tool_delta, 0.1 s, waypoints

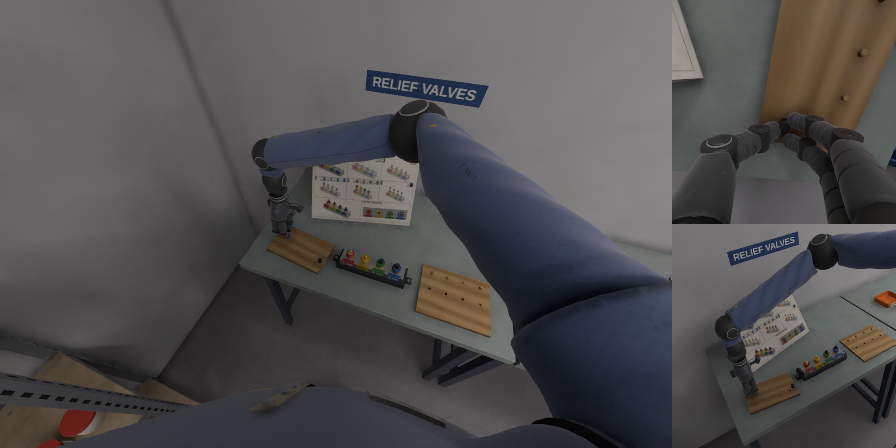R -199 785 624, 0 100 1, -31 1 -95, 5, tips 0 -16 177, 15 14 179, -15 9 177. Base. Camera 820, 0 77 64, 100 0 0

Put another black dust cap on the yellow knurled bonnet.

R525504481500500500495t500502499i500496499m500501500 B500500500
